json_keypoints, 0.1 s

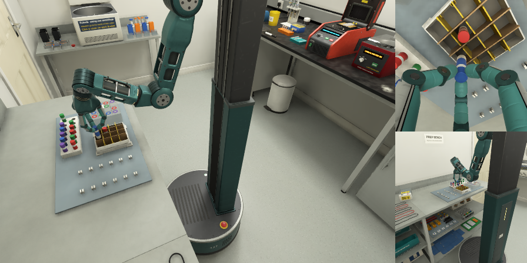R 461 0 115, 1 0 -100, -51 86 0, 13, tips 0 -15 152, 13 7 152, -13 7 152. Base. Camera 238 793 705, -19 -73 -65, -97 25 0
{"arm": {"points": [460.1, -0.3, 234.6, 469.1, -14.2, 114.6, 452.4, 14.1, 114.6], "thumb": [0.0, -14.8, 152.1], "index": [12.9, 7.4, 151.9], "middle": [-12.7, 7.3, 152.2]}, "base": [0.0, 0.0, 0.000]}

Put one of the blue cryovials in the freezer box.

{"arm": {"points": [459.8, -1.4, 204.6, 466.3, -9.7, 84.6, 456.0, 7.8, 84.5], "thumb": [0.0, -6.8, 147.6], "index": [1.7, 0.9, 145.7], "middle": [-1.4, 0.7, 146.0]}}
